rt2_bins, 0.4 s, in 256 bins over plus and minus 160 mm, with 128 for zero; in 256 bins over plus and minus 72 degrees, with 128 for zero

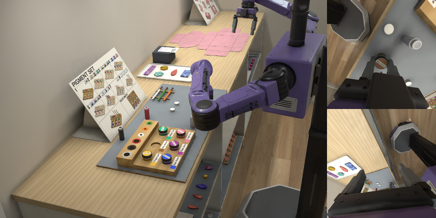R 400 -393 236, 2 39 -92, -100 6 0, 94. L 392 178 42, 2 -1 -100, 84 55 1, 37. Base. Camera -207 1497 885, 45 -75 -49, -87 -49 -6

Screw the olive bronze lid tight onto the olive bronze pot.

0 128 128 128 128 128 128 0 128 128 128 128 128 116 114 128 128 128
